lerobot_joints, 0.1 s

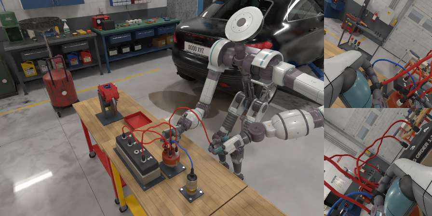R joints 42 1 -27 96 -9 -22 107, 822 134 171, 51 86 -1, 86 -51 0, 0, tips 26 46 131, 27 73 134, 9 56 79. L joints 101 83 -98 119 7 -16 150, 705 326 223, 42 -78 -46, -88 -48 1, 2, tips 26 -42 132, 28 -74 134, 9 -56 78. Torso joints 468. Base. Camera 1385 904 1009, -47 -71 -52, -82 57 -4
{"right_j1.pos": 41.6, "right_j2.pos": 0.6, "right_j3.pos": -27.2, "right_j4.pos": 96.3, "right_j5.pos": -9.4, "right_j6.pos": -22.5, "right_j7.pos": 106.6, "right_grip.pos": 0, "right_thumb_x.pos": 26.3, "right_thumb_y.pos": 45.8, "right_thumb_z.pos": 131.3, "right_index_x.pos": 27.3, "right_index_y.pos": 73.0, "right_index_z.pos": 133.8, "right_middle_x.pos": 8.9, "right_middle_y.pos": 56.0, "right_middle_z.pos": 78.8, "left_j1.pos": 101.2, "left_j2.pos": 83.1, "left_j3.pos": -97.8, "left_j4.pos": 119.1, "left_j5.pos": 7.0, "left_j6.pos": -16.2, "left_j7.pos": 149.8, "left_grip.pos": 2, "left_thumb_x.pos": 25.8, "left_thumb_y.pos": -42.1, "left_thumb_z.pos": 131.7, "left_index_x.pos": 28.1, "left_index_y.pos": -73.8, "left_index_z.pos": 133.7, "left_middle_x.pos": 8.9, "left_middle_y.pos": -55.5, "left_middle_z.pos": 78.5, "t1.pos": 468.0, "forward.pos": 0.0, "left.pos": 0.0, "turn_left.pos": 0.0}

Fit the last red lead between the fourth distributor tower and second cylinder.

{"right_j1.pos": 41.5, "right_j2.pos": 0.5, "right_j3.pos": -27.1, "right_j4.pos": 96.3, "right_j5.pos": -9.5, "right_j6.pos": -22.5, "right_j7.pos": 106.6, "right_grip.pos": 0, "right_thumb_x.pos": 30.8, "right_thumb_y.pos": 67.3, "right_thumb_z.pos": 120.0, "right_index_x.pos": 32.3, "right_index_y.pos": 50.0, "right_index_z.pos": 117.8, "right_middle_x.pos": 8.9, "right_middle_y.pos": 55.6, "right_middle_z.pos": 78.8, "left_j1.pos": 101.2, "left_j2.pos": 83.1, "left_j3.pos": -97.8, "left_j4.pos": 119.1, "left_j5.pos": 7.0, "left_j6.pos": -16.2, "left_j7.pos": 149.7, "left_grip.pos": 0, "left_thumb_x.pos": 29.7, "left_thumb_y.pos": -65.5, "left_thumb_z.pos": 119.5, "left_index_x.pos": 31.4, "left_index_y.pos": -51.0, "left_index_z.pos": 119.7, "left_middle_x.pos": 8.9, "left_middle_y.pos": -55.1, "left_middle_z.pos": 79.2, "t1.pos": 468.1, "forward.pos": 0.0, "left.pos": 0.1, "turn_left.pos": 0.0}
